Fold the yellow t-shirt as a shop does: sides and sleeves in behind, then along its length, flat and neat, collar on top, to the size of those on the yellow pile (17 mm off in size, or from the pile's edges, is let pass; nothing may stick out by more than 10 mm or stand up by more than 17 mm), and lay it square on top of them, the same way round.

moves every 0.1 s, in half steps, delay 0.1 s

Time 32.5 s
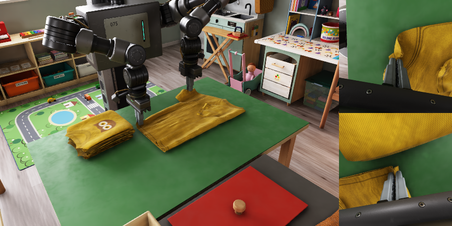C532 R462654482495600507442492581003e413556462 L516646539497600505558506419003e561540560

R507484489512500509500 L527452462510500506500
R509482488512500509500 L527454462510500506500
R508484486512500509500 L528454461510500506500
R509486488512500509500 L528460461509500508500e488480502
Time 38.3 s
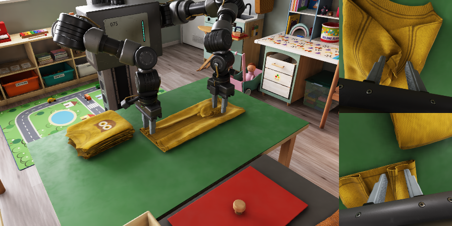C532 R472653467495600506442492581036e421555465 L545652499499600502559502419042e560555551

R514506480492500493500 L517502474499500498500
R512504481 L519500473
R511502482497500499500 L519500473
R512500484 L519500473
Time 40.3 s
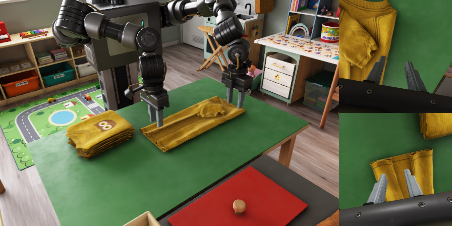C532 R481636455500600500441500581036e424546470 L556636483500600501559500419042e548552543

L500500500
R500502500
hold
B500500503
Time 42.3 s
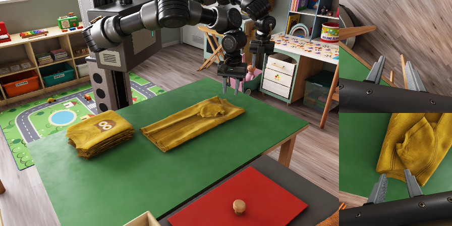C532 R557635505500600500406500534036e500545485 L604635570500600501594500466042e564551614

R497500495 L499498494 B509500502
L499500494 B522500499
L502504496500500500500 B535500500
B538500501
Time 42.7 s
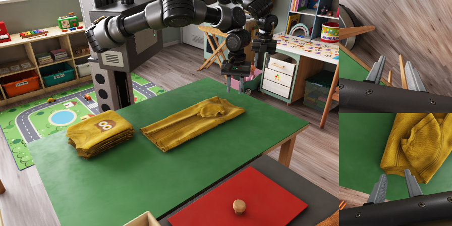C532 R562634503501600500406501534036e505545484 L608634569501600501594500467042e566551614

B530500501
B514500500
B503500494
B500500482
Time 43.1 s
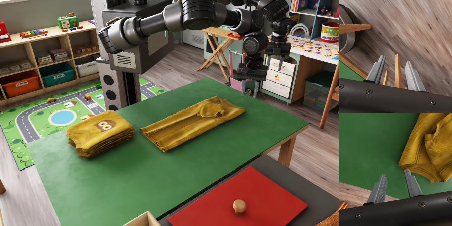C532 R574637498499600501406499533036e516545479 L621637564499600501594501467042e578551610

L485488506 B501500469
R494500497 L496498498 B502500458
B504500448
R508512491 L508514491 B506500439
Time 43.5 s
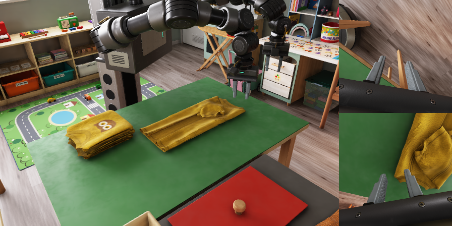C532 R563634488501600500409501542036e508545474 L615634549501600500591499458042e579551600

B506500431
B505500426
B505500421
R500500500500502500500 L499500498 B506500418
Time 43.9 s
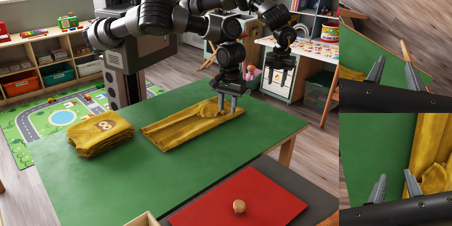C532 R539635463500600500421500562036e480545461 L604635510500600500579500438042e580551566

B506500417
R499502498 B506500419
B506500421
B506500424
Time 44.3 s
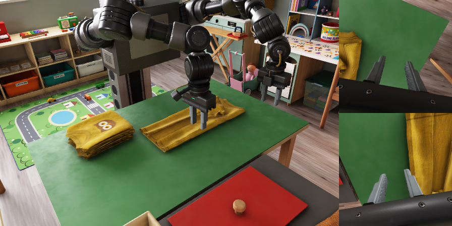C532 R514636445500600500436500577036e459545456 L587635478500600501564500424042e575551541

B505500430
B505500439
B504500448
R502498503 L504498502 B503500458
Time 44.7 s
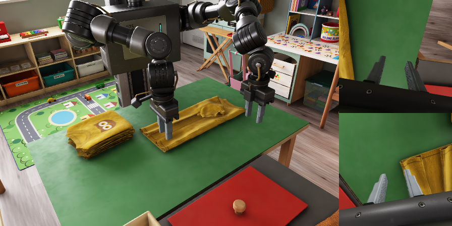C532 R487636434500600500452500588036e434545456 L565635452500600501549500413042e565551515

R504498502 B502500469
B502500482
L504500502 B501500492
R505500501
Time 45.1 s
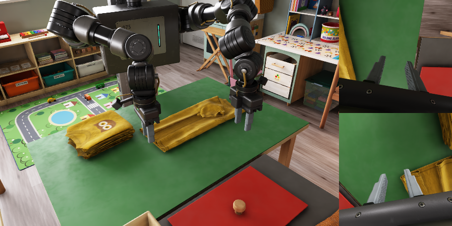C532 R475635431500600500460500591036e422545457 L555635443501600500541500409042e559551504

R503500501500498500500 L502500503
hold
hold
hold
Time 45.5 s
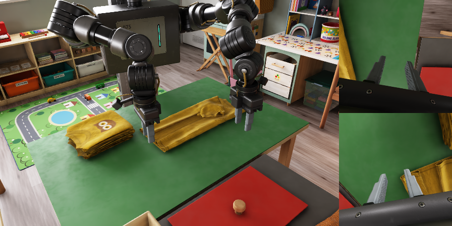C532 R476635431500600500459500591036e422545457 L555635443500600500541500409042e559551504

hold
L500500500500500500496
R500498504500496500500 L494500501500504500500
R501498509498492501500 L488498500500506500500
R502498515498486501500 L480498498500510500500
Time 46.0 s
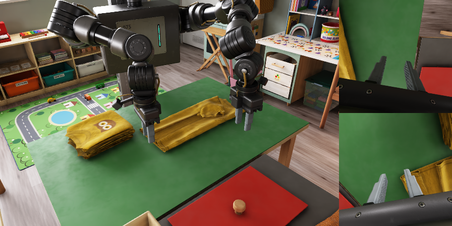C532 R476635431500600500458500591036e422545457 L555635443500600500541500409038e559551504

R502498520498482501500 L476498498500514500500
R503496521497478499500 L471498498500516500500
R502496524497476499500 L468498497500518500500
R502496527496474500500 L463498496500522500500
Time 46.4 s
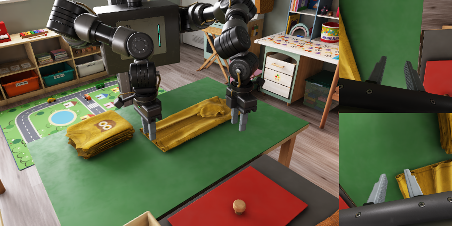C532 R476635435500600499448501585036e422544458 L550635443500600500533500406038e557550503

R500496532497470502500 L457500497500524500500
R499496535497466502500 L454500496500526500500
R500496539497464502500 L451500498500528500500
R500496539496462500500 L450500497500530500500
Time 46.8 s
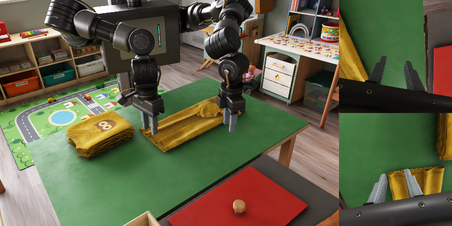C532 R476634441500600496432502573036e421541459 L542635442500600500517500402038e553550502

R500496539496462500500 L448502498500530500500
R499498538496462500500e499478510 L449504499500530500500
R497498539497462502500e499478510 L449504499498530501500
R495498540497462502500 L449504499498528501500
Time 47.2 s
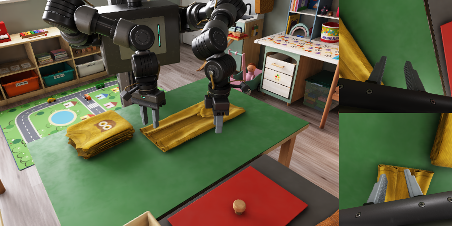C532 R476634448501600493415504553036e420537460 L532635442501600500497501400038e547549500

R495500540496462500500 L449506499500528500500
R494502538496464500500 L448508502500530500500
R492504539496464500500 L448510502501530502500
R492504539495462503500 L448510502501530502500
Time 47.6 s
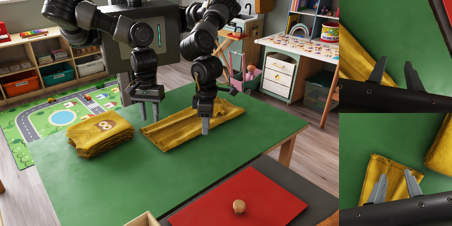C532 R475634456502599490405505529036e420535461 L522637441501600500477500403038e542548499

R492506539495462503500 L451510503500528500500
R491508537497462502500 L451512503500528500500
R489512534496462500500e500494504 L451512503500530500500
R488514532496464500500 L450516505500530500500
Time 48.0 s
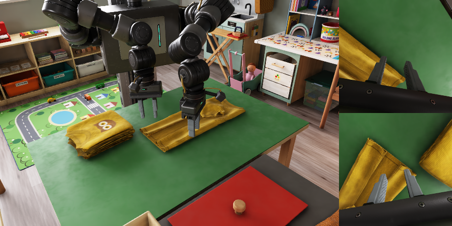C532 R474635464503599488400504504036e420533462 L512639442500600500458500409038e536549497

R487518533496462500500 L453516506498530501500e470498496
R488520532497462502500 L454518508498528501500
R488526528497464502500 L456518507500528500500
R491528521497466502500 L454520508500528500500e477520492
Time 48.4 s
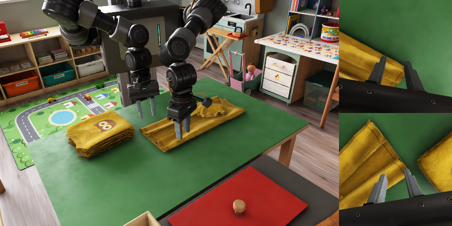C532 R471638470507599486403503478036e420533462 L503642443500600500441500420038e530549497

R493530516496466500500 L458518508500526500500
R495528512496470500500 L466518508500522500500
R496526509496474500500 L470516508500520500500
R496522505498478501500 L474514508500518500500
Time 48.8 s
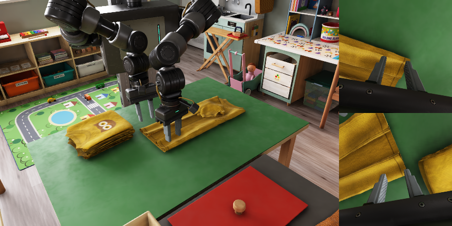C532 R470644473509598485410502456036e422537461 L495646445500600500427500431038e525552495

R497520502498480501500 L478512506500516500500e491514496
R498516501498484501500 L482512505500512500500e495516496
R501512502498488501500 L486510503501508502500e498514497
R501508502 Le499508498
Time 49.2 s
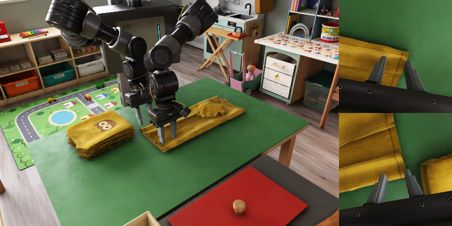C532 R469648474511598485417500444036e422540459 L490649446500600500420500440038e523555495

R500502500 L497500502500502500500
hold
hold
hold
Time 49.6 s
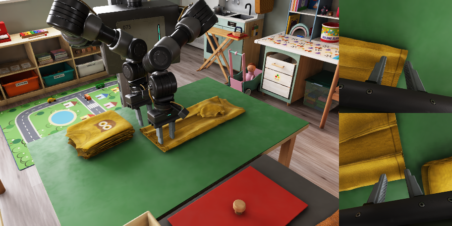C532 R469649474511598485419500442036e423541459 L489649446500600500419500442038e522556494

R500504500 L500504500
R500510500 L502510499
R500516500 L500516500
R500518500 L500518500
R501520502 L501518502
